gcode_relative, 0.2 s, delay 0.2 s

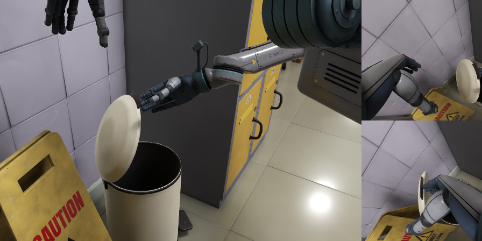R 484 232 601, 0 97 -26, 88 -13 -47, 93, tips 15 -10 122, 21 103 119, 4 105 123, -13 105 119, -28 102 98. L 458 387 804, 0 0 -100, -94 -34 0, 93, tips 15 10 122, 21 -103 119, 4 -105 123, -13 -106 119, -28 -102 98. Camera -224 600 1036, 70 -47 -53, -54 -84 4

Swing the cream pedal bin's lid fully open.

T1 G91 G1 X6.6 Y36.9 Z8.0
